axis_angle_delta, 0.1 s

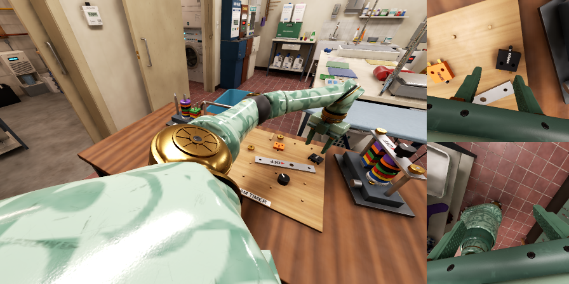R 445 -281 174, 0 0 -100, 0 -100 0, 110. L 549 511 77, -2 0 -100, 45 -89 -1, 53. Base. Head 83 38. Camera 97 85 475, 9 78 -62, 99 -12 0

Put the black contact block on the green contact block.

right position: 0.0 0.0 0.0
left position: 1.7 -1.1 -0.8; rotation: -0.02 -0.15 0.99 3.0
base: 0.0 0.0 0.0
head: -0.1 0.0
